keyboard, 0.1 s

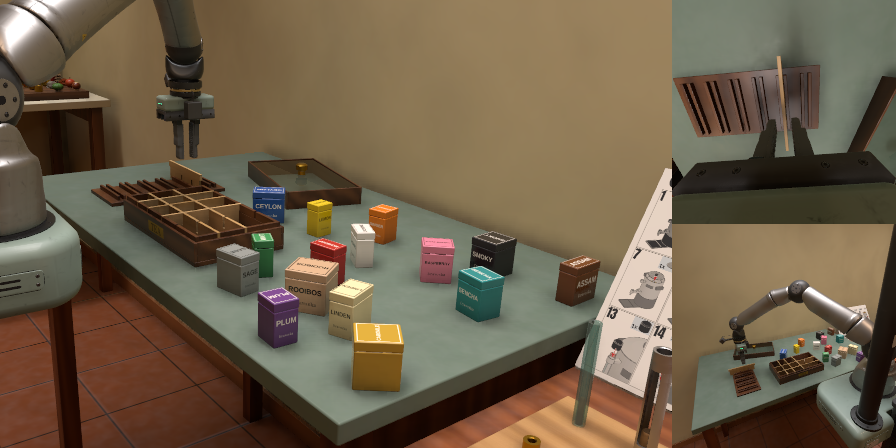R -304 328 1478, 0 100 0, 80 0 60, 20. Base. Camera 411, 1 31 95, 100 -4 0

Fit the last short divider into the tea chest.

-
